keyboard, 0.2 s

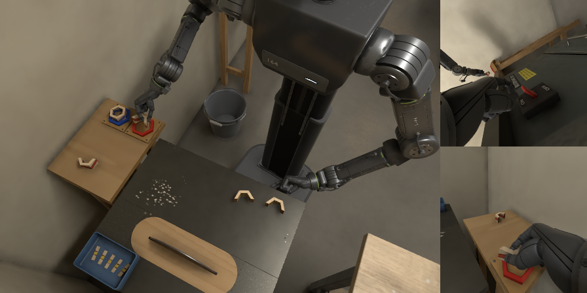R -284 891 615, -2 86 -51, -100 -5 -3, 0, tips 14 32 104, 15 48 105, 5 38 53, -8 36 47, -18 35 43. L 195 1058 377, -66 26 -70, 72 0 -69, 0, tips 28 -65 79, 24 -92 102, 4 -33 53, -8 -31 49, -19 -31 46. Base. Camera 1878, -2 87 49, 100 2 0

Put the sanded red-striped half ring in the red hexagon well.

R> a2 f15 w12
